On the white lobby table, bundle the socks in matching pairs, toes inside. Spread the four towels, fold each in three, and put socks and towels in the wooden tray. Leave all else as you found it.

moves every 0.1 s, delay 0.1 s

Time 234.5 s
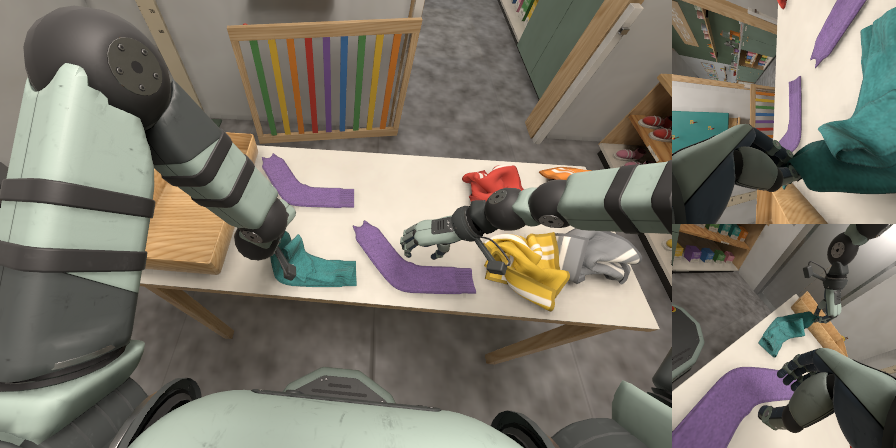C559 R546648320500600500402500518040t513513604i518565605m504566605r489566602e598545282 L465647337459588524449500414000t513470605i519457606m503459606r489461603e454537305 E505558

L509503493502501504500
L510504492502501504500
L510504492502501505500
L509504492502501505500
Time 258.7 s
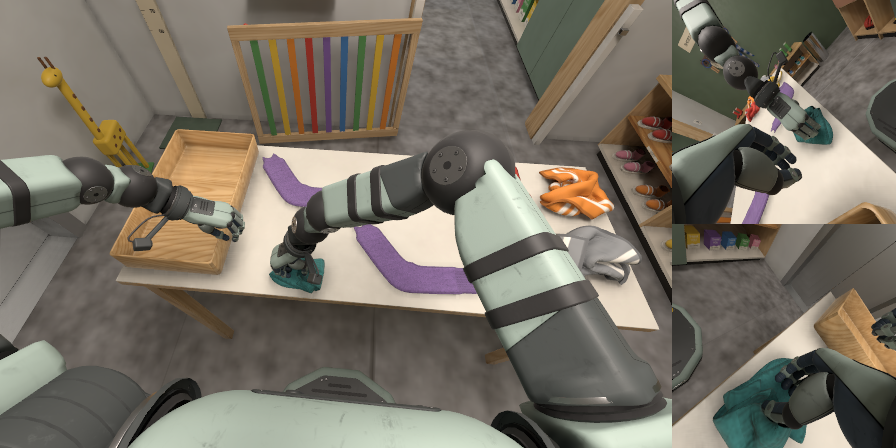C559 R477666318526597498404526506027t513518604i518558605m503558605r490557602e535563301 L442643328509600501401509492006t512470605i518452605m503452605r489451602e387554278 E505558

Rt500505500r500499500
Rt500509499i500497500m500499500r500496500
Rt501513497i499493499m500496499
Rt501512497i499493498r500496500
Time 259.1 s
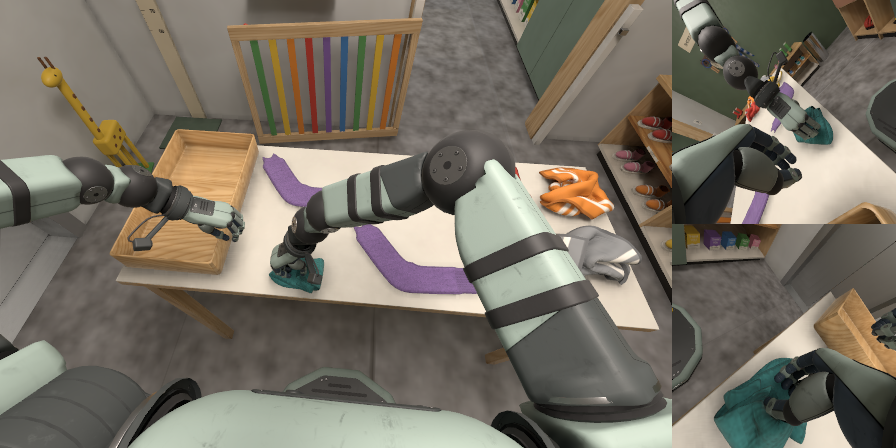C559 R477666318526597498404526506019t513525604i518556605m503558605r490555602e535563301 L442643328509600501401509492006t512470605i518452605m503452605r489451602e387554278 E505558

Rt500506499i500496499r500497500
Rt499499500i501500500m500499500r500497500
Rt499496502i500502501
Rt499496502r500498500
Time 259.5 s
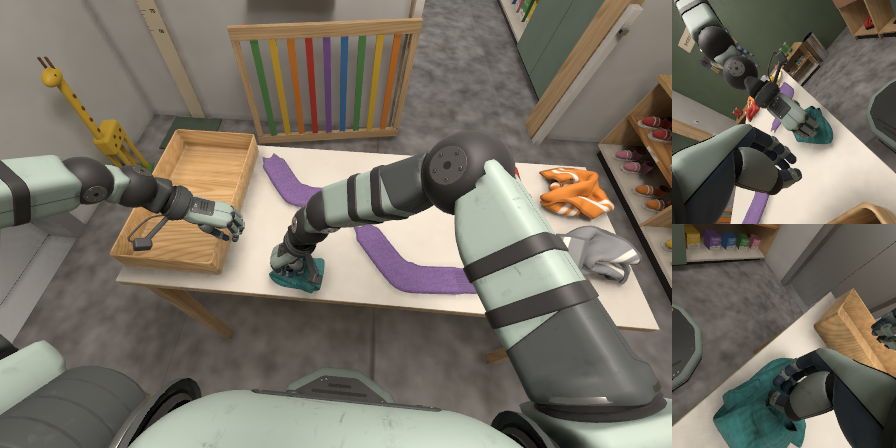C559 R477666318526597498404526506008t513532602i518551604m503555604r490551602e535563301 L442643328509600501401509492006t512470605i518452605m503452605r489451602e387554278 E505558

R500499499t500496501i500502501m500500501
R498499499500500501500i500501501m500499501r500498500
R496498499500500502500t500498500
R495498499500500503500
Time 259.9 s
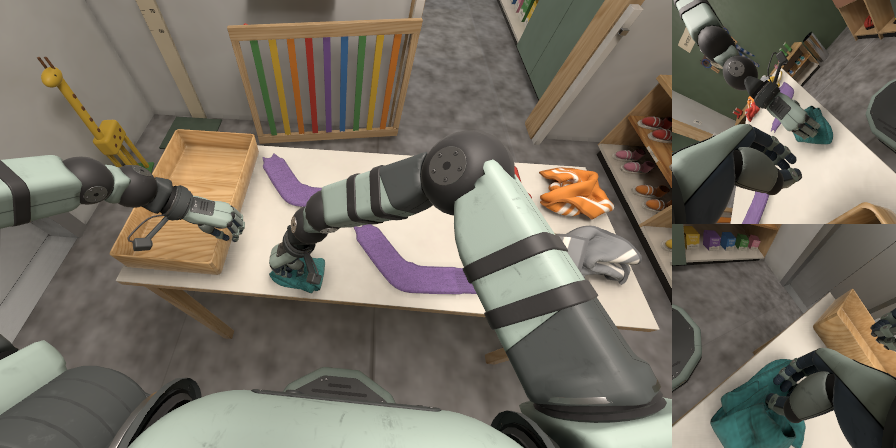C559 R476666318525597498403525506013t513528604i518553605m503554605r490549602e535563301 L442643328509600501401509492006t512470605i518452605m503452605r489451602e387554278 E505558

R495498500r500499500
R495498500501500502500
R495496500501500503500
R496491499500500504500
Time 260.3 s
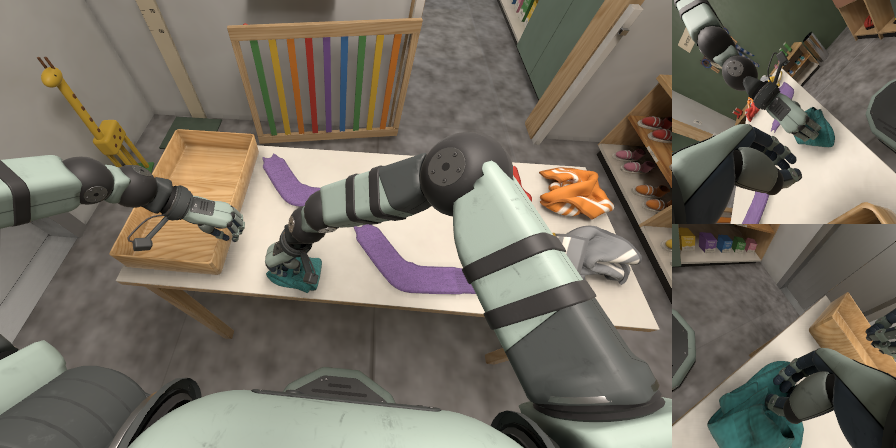C559 R473666318522598499403522506013t513527604i517553606m503553605r490548602e535564301 L442643328509600501401509492006t512470605i518452605m503452605r489451602e387554278 E505558

R497486499500500505500t500498501r500502500
R498484499500500505500t500495501i500503500m500504500r500508500
R501483499501501505500
R512478500501504507500i500503500m500503500r500507500
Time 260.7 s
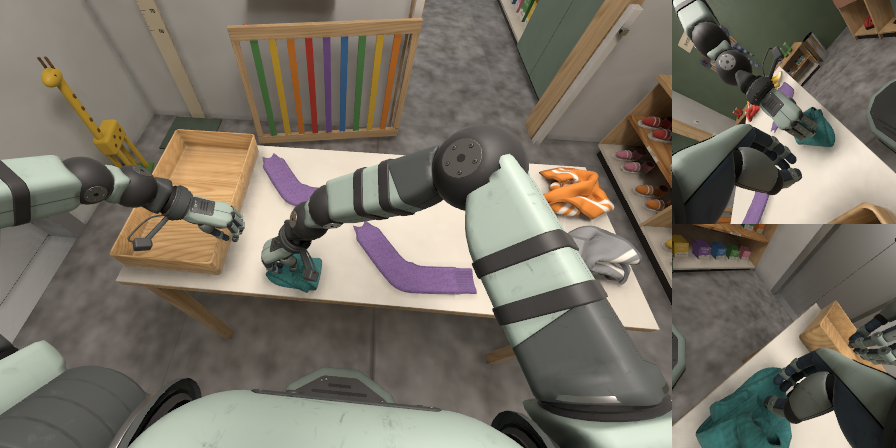C559 R471660318515599499401515506018t513524605i517554606m503555605r490552602e537562302 L442643328509600501401509492006t512470605i518452605m503452605r489451602e387554278 E505558

R522474500501507509500
R527472500501508510500
R529476499501509508500
R533485498500510505500e539492496
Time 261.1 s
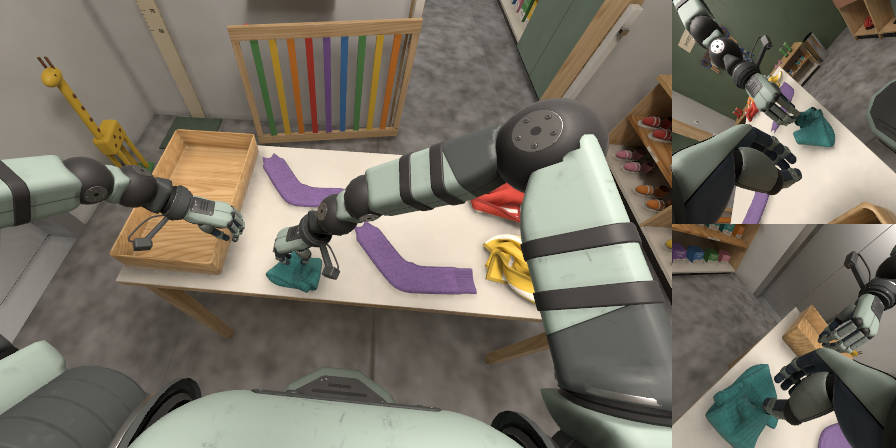C559 R480650319502600500401502516021t513522605i518556606m503557605r490557602e551554302 L442643328509600501401509492006t512470605i518452605m503452605r489451602e386554278 E505558

R536493498500511502500e536496495
R539496499500512500500
R539497499500512499500
R539497499500511500500
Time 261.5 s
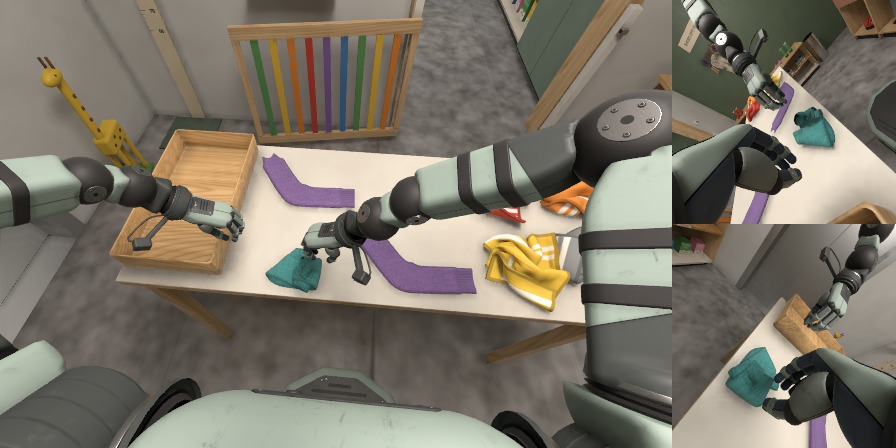C559 R495647319500600500406500533021t513522605i518556606m503557605r490557602e567551299 L442643328509600501401509492006t512470605i518452605m503452605r489451602e386554278 E505558

R539497498500511500500
R539496498500512500500
R534497499500511500500
R520498499
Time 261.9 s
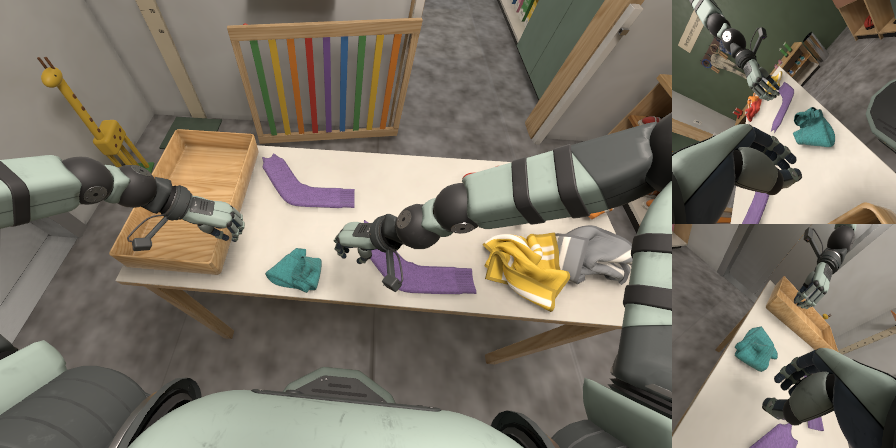C559 R511645318499600500413499548021t513522605i518556606m503557605r490557602e580548294 L442643328509600501401509492006t512470605i518452605m503452605r489451602e386554278 E505558

hold
R501500499500500499500
hold
hold
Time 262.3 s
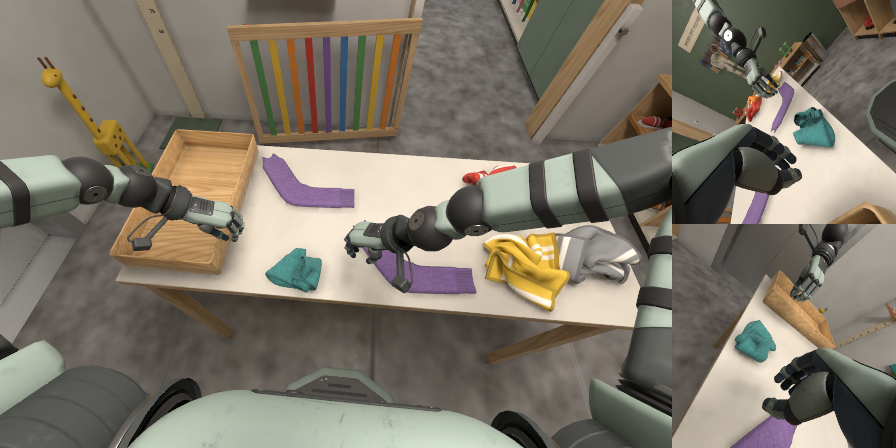C559 R514645318500600500414500551022t513522605i518556606m503557605r490557602e584547292 L442643328509600501401509492006t512470605i518452605m503452605r489451602e386554278 E505558

R516501498500497500500t500498500i500501500m500501500r500501500 L521501501500496501500t500502500i500497500m500497500r500497500
R532502496500494500500t500496500i500504500m500504500r500504500e528505486 L542503504499493502500t500506500i500494500m500494500r500494500
R540503496500492501500 L552504505499491502500t500509500i500491500m500491500r500491500
R540503496500492501500 L553503506500491501500t500511500i500489500m500489500r500490500
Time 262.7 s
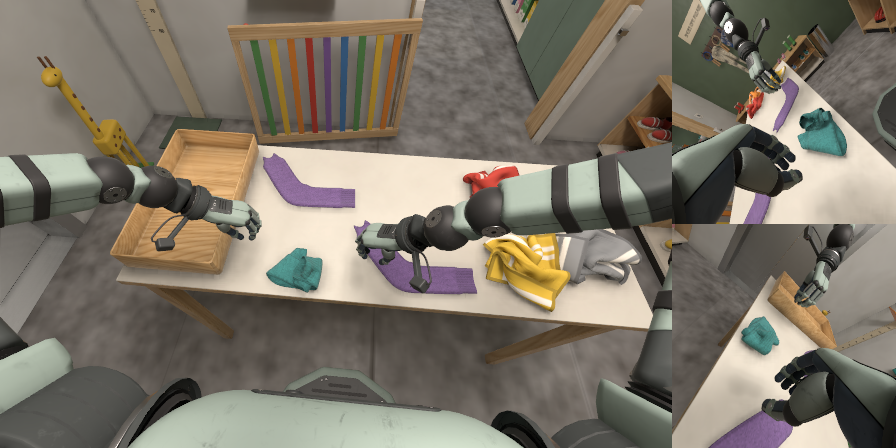C558 R525646317500600500410500545027t513520605i518559606m503560605r490560602e594548287 L456644330507600501402507484016t512475605i518447605m503446605r489446602e392554286 E505558

R538502496500492500500 L550504505500491501500t500511500i500489500m500489500r500489500
R536502496500492499500 L548504505500491501500m500493500
R537503496500492500500 L548504505500491501500e532505528
R538503496500492500500 L549504506500491501500i500499500
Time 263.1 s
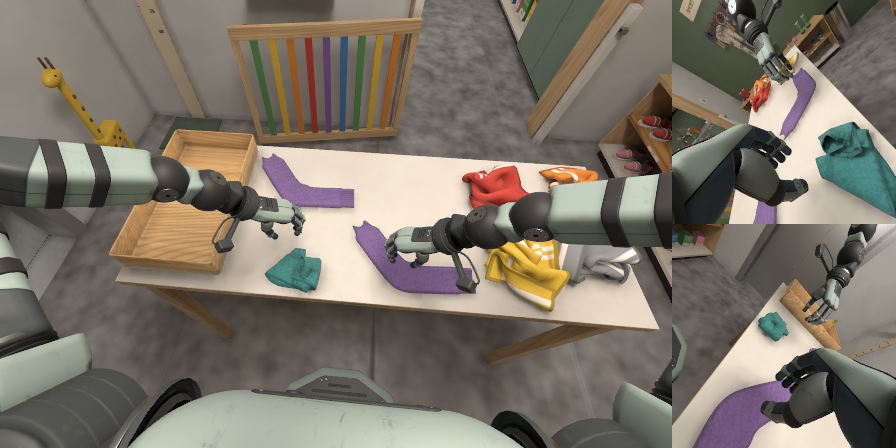C559 R538647316500600500406500535029t513519605i518560606m503561605r490561602e601548281 L474646332505600501404505473036t512484605i518436605m503437605r489436602e401553295 E505558

R538503496500493500500 L549504506500491502500
R538503496501493500500 L549504506500491502500
R538503496500492500500 L550504505500491501500
R538503496500492499500 L549505505500490501500
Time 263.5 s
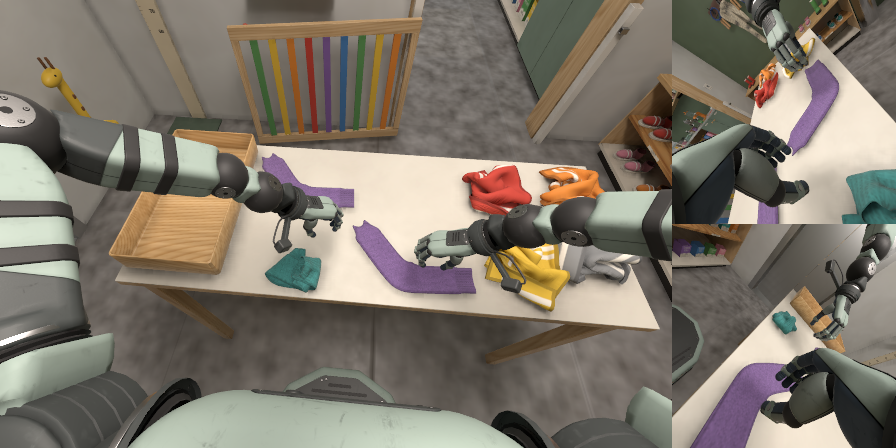C559 R554649314499600500403499524029t513519605i518560606m503561605r490561602e608549273 L495648335502600501408502460037t512486605i518436605m503436605r489435602e417554306 E505558

R537503496500492499500 L548504506500491501500
R535504496500493499500e507504492 L546505506500491501500e547510511
R524510497500495500500 L534511504500494501500e536515508
R513516498500497500500 L522517503500496500500
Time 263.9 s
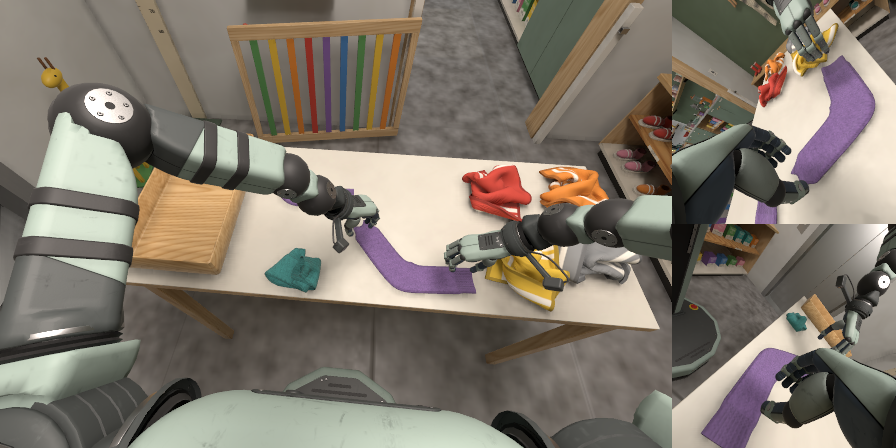C559 R569651313500600500401500514029t513519605i518560606m503561605r490561602e611549268 L515650338500600500414500448037t512486605i518436605m503436605r489435602e437557312 E505558

R506520499 L514520502500497500500
R505521499500499499500 L513521502
R506521498500498500500 L514522501500498500500
R507519498 L514519501500498500500
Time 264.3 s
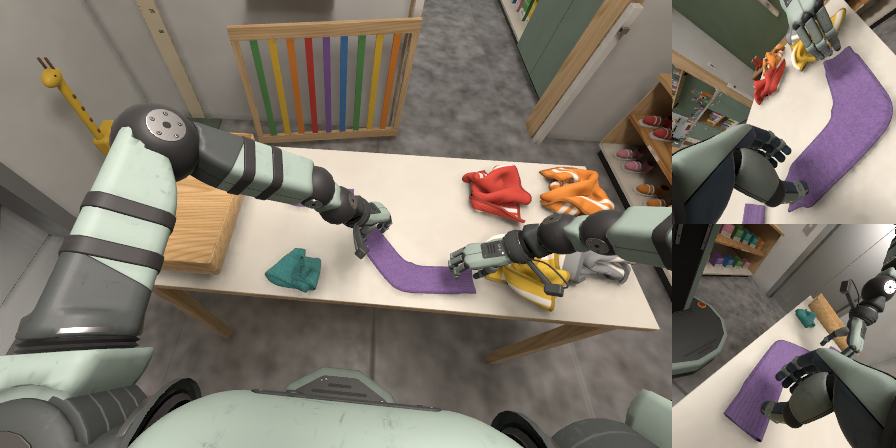C559 R573660312500600499401500511029t513519605i518560606m503561605r490561602e611555271 L522660339500600500416500445037t512486605i518436605m503436605r489435602e447564314 E505558

R504511499 L509511500
R500503499
hold
hold
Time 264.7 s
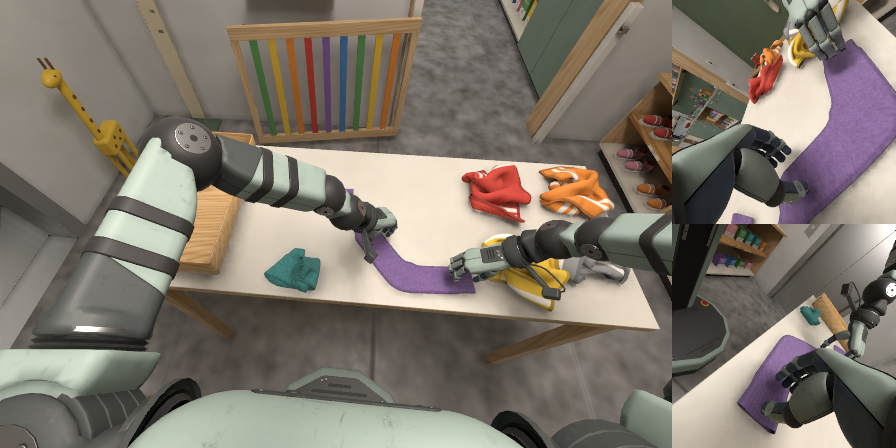C559 R574664312499600500400499510029t513519605i518560606m503561605r490561602e610558273 L525664339499600500417499444037t512486605i518436605m503436605r489435602e452569314 E505558

L499499500
hold
hold
R498499500
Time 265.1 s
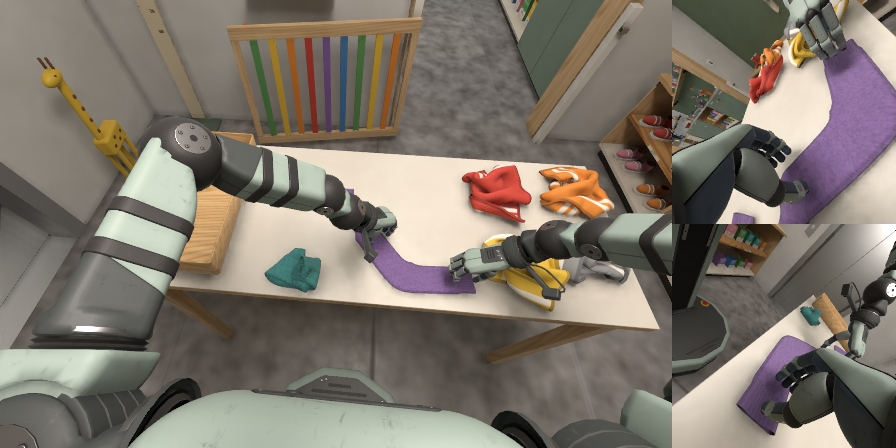C559 R574664312499600500401499510029t513519605i518560606m503561605r490561602e611558273 L525664339499600500417499444037t512486605i518436605m503436605r489435602e452569314 E505558

hold
hold
hold
hold
R499504499 L498504498
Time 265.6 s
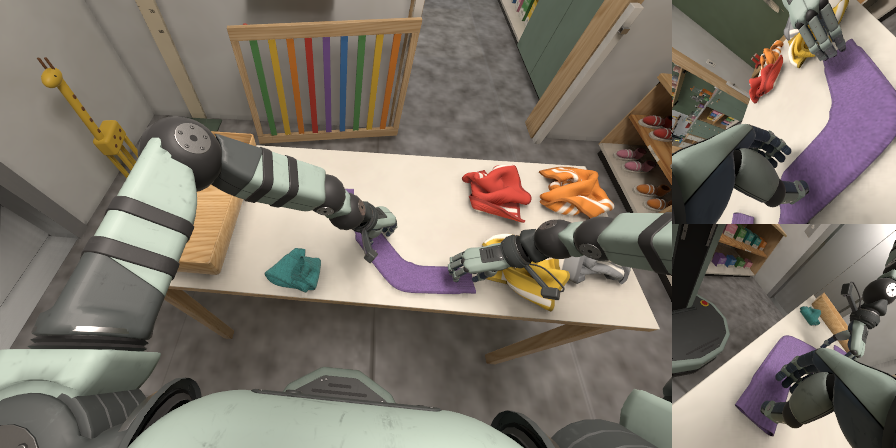C559 R574664312499600500401499510029t513519605i518560606m503561605r490561602e611558273 L525664339500600500417499444037t512486605i518436605m503436605r489435602e452569314 E505558

R498508499 L497509497
R498510500 L496512496
R498509500 L496511497
R498507500 L497509498
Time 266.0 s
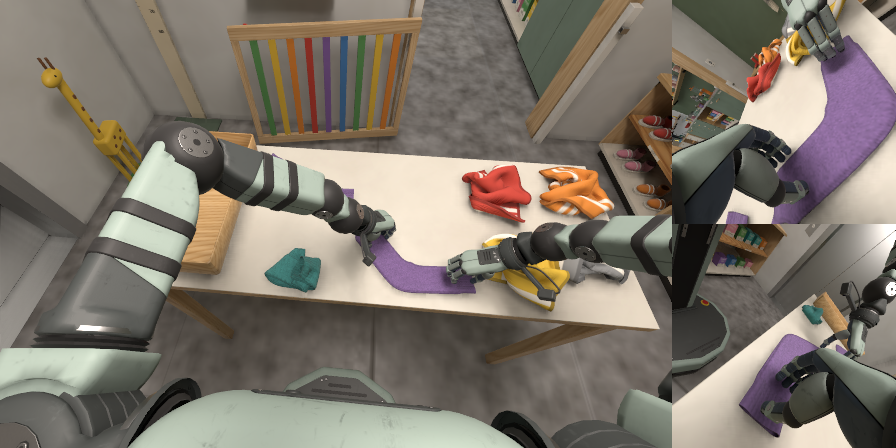C559 R574667312499600499401499510029t513519605i518560606m503561605r490561602e610561274 L525667338500600500417500444037t512486605i518436605m503436605r489435602e452571314 E505558

R499505499 L499506499
R499505500 L499505498
R499505499 L499504498
L499502499
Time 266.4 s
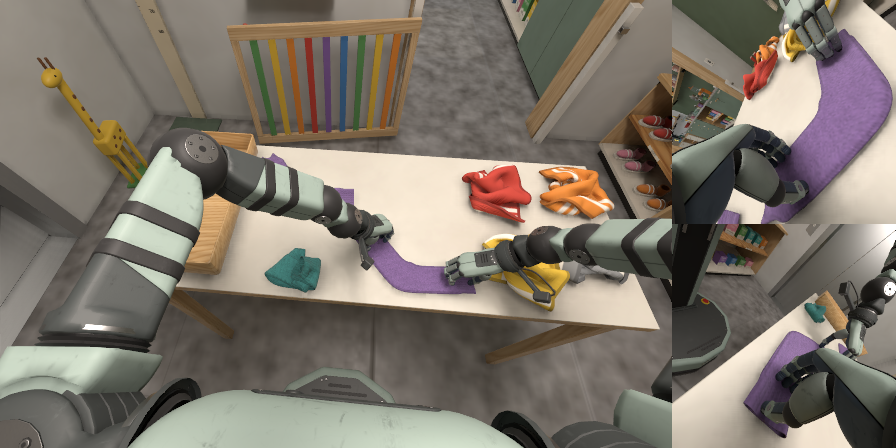C559 R574670313499600500400499510029t513518605i518560606m503561605r490561602e609563276 L524671338500600500417500444037t512486605i518436605m503436605r489435602e452573314 E505558

R500502499
hold
hold
Rt500505500i500496500m500497500r500497500 Lt500496500i500503500m500503500r500504500
Rt500506500i500494500m500495500r500495500 Lt500494500i500505500m500505500r500505500
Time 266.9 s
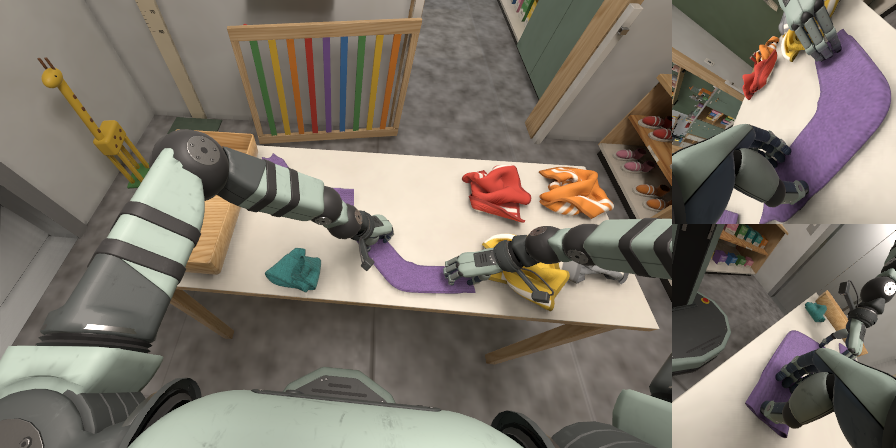C558 R574670313500600500400500510029t513518605i518560605m503561605r490561602e610563276 L524671338500600500417500444037t512486605i518436605m503436605r489435602e453574314 E505558

Rt500506500 Lr500505500
Rt500506500i500494500m500495500r500495500 Lt501495500i500505500m500505500r500506500
Rt500506500i500494500m500495500r500495500 Lt501495500i500505500m500505500r500506500
Ri500494499m500495500r500495500 Li500505500m500505500r500506500
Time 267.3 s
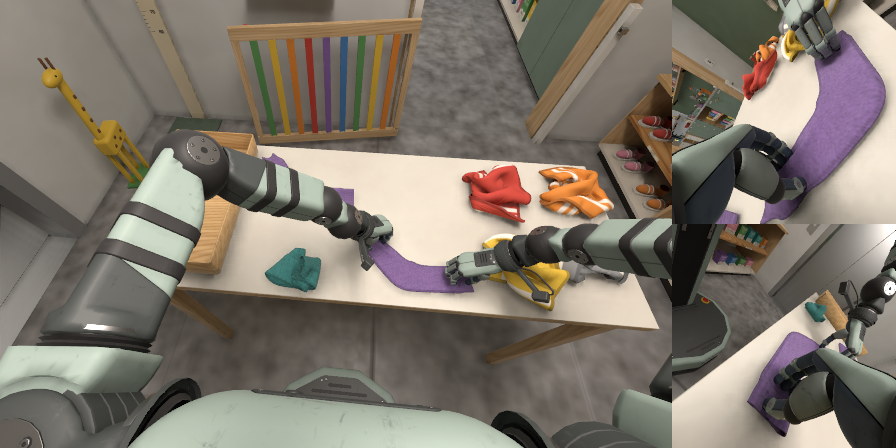C558 R574670313500600500400500510017t513524605i518553606m503554605r490554602e610563276 L524671338500600500417500444025t512480605i518442605m503443605r489443602e453574314 E505558

Rt500506499i500493499m500495500r500495500 Lt500495500i500505500m500505500r500506500
Rt500506500i500494500m500495500r500495500 Lt500495500i500505500m500505500r500506500
Rt500506499m500495500r500495500 Lt500495500i500505500m500505500r500506500
Rt500505500i500495500m500495500r500495500 Lt500494500i500505500m500505500r500506500
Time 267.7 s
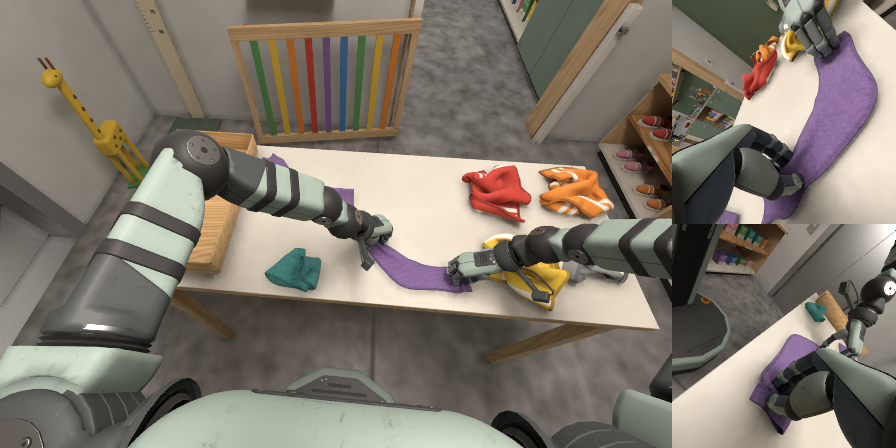C558 R574670313500600500400500510006t513529605i518547606m503548605r490548602e609563276 L524671338500600500417500444015t513476605i518448605m503449605r489450603e453574314 E505558

Rt500506500i500493499m500495500r500495500 Lt500494500i500505500m500505500r500506500
Rm500495500r500495500 Lt500494500i500506500m500505500r500506500
Rt500507499i500493498m500494499r500495500 Lt500494500i500506500m500505500r500506500
Rt500502499m500494500r500495500 Lt500493500i500506500m500505500r500506499
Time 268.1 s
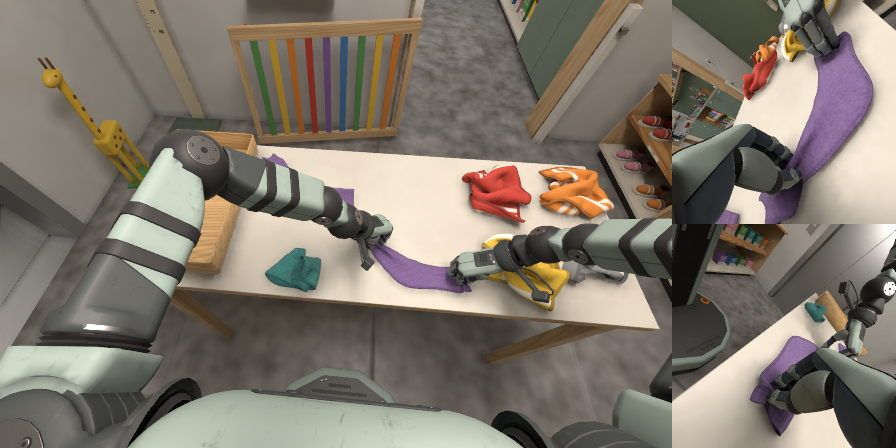C558 R574670313499600500400499510000t513531606i518544606m503544606r490543602e610563276 L525671338500600500417500444005t513471605i518453606m503454605r489457603e453574314 E505558

Rt500506498i500496498m500499499r500496500 Lt500493500i500507499m500505500
Rt501517494i498490496m501496497 Lt500492499i500507498m500506500
Rt503528488i498485493m501494496 Lt501490497m500503499
Rt504535483i497481491m501492496 Lt502478492i498512495m501506496
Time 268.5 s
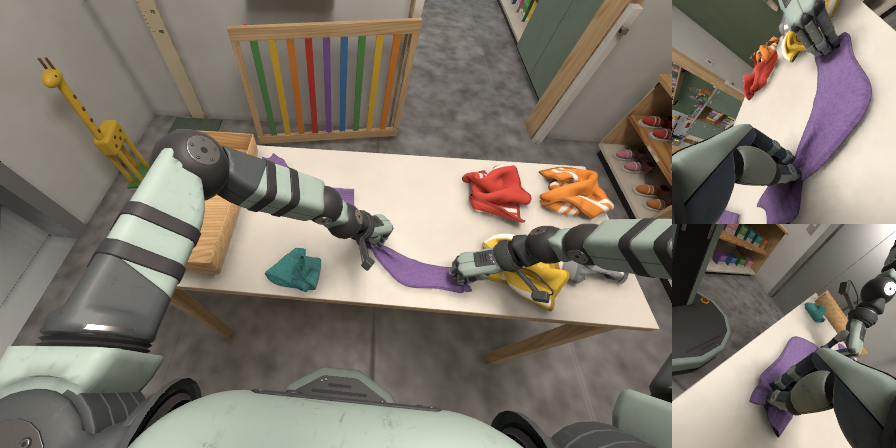C558 R574670313499600500400499510000t512531605i517542605m504542605r489539603e610563276 L525670338500600500417500444000t512469606i518456606m503457607r489461602e453574314 E505558

Rm500492496 Lt504467485i497518492m501509494
Lt504464482i498520490m501511494
hold
Lm501509495
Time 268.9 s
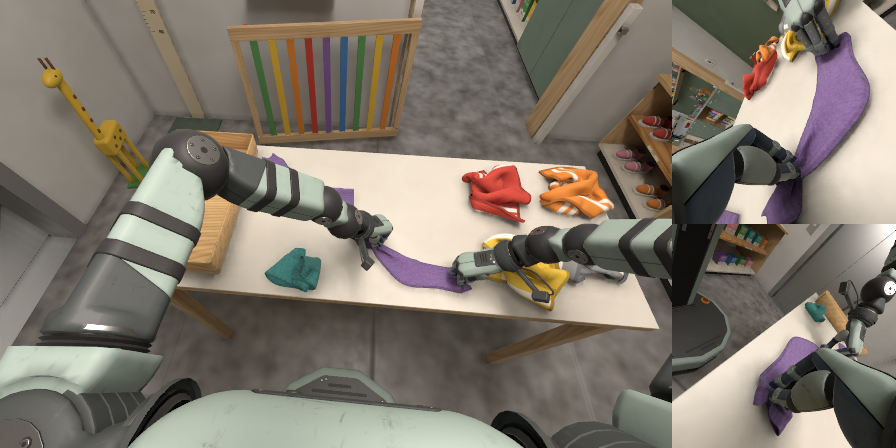C558 R574670313499600500400499510000t512533605i519543606m502541605r489539602e610563276 L524671338500600500417500444000t513467606i518456606m504458606r489461602e453574314 E505558

hold
Lt503466482
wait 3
R498495498 L499495499
R497488499 L499488499
R496483499t505532483 L499483499
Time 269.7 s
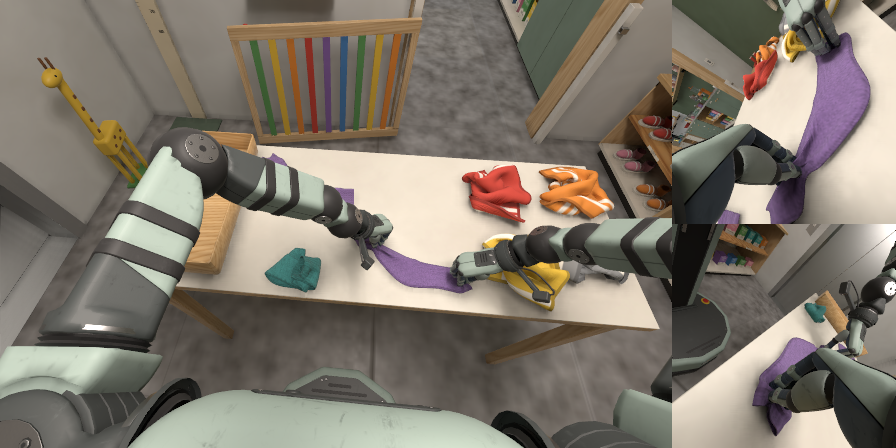C559 R573669313499600500400499510000t512534605i519543606m502541605r489539602e609562276 L524669338499600500417499444000t514467606i518455606m507458606r489461602e452573314 E505558

R496482499 L498481498e495489500
R496482498 L498481498e494491500
R495482499 L498481500
R493480503 L495480503
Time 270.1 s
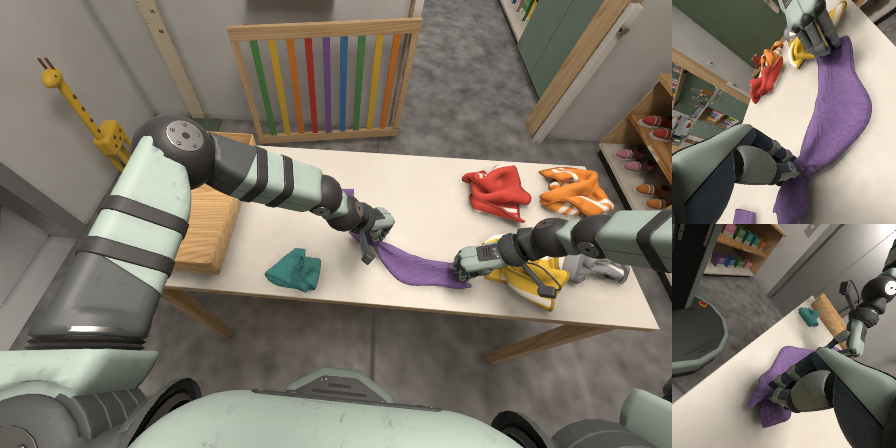C558 R572661313499600500401499510000t512534605i519543606m502541605r489539602e610556273 L524661338500600500417500444000t514467606i518455606m507458606r489461602e450567314 E505558

R490478506e498490498 L491477507
R488475508e497489498 L488475508
R488476507e496488499 L487476507
R488475508e494489502 L488476507
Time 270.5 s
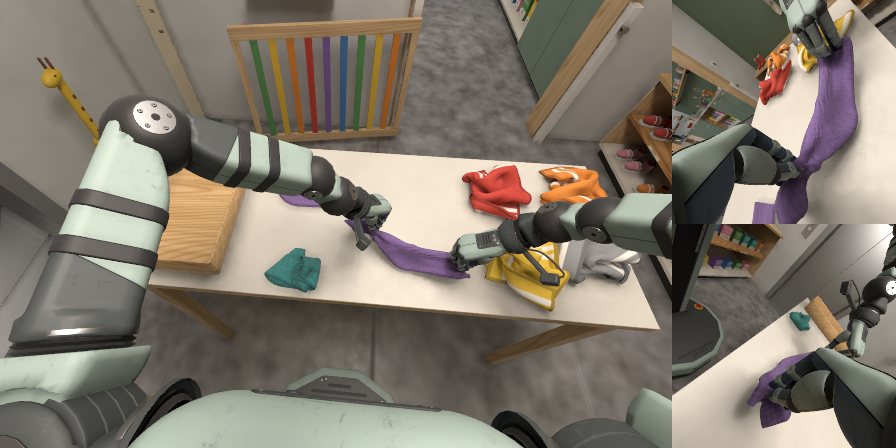C559 R568652315499600500401499510000t512534605i519543606m502541605r489539602e609552272 L521652341500600500417500444000t514467606i518455606m507458606r489461602e446561313 E505558

R487477509e494489502 L488477509
R483484510e491494508 L483485510
R477491511e488498514 L477492512
R474495513e487500516 L473495514
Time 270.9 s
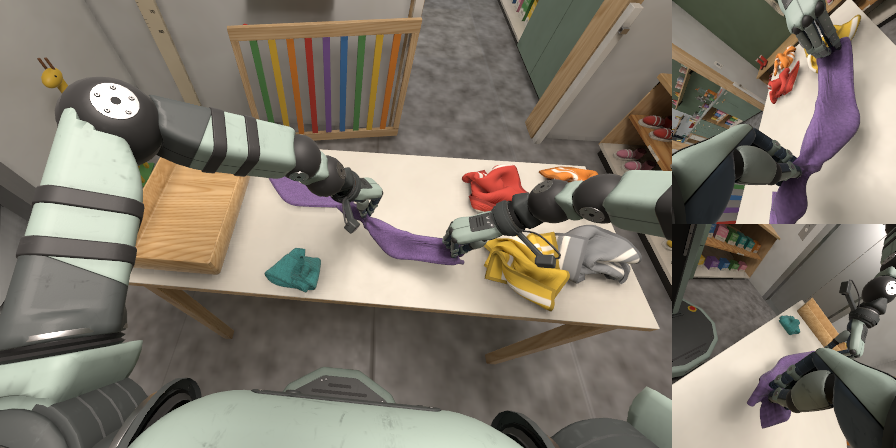C558 R562644320499600500401499510000t512534605i519543606m502541605r489539602e607547273 L514645345500600500417500444000t514467606i518455606m507458606r489461602e440555312 E505558

R473496513e486502517 L473495514
R474495513e486502516 L474495513
R475495513e485502516 L475495513
R474495512e484502516 L475495513
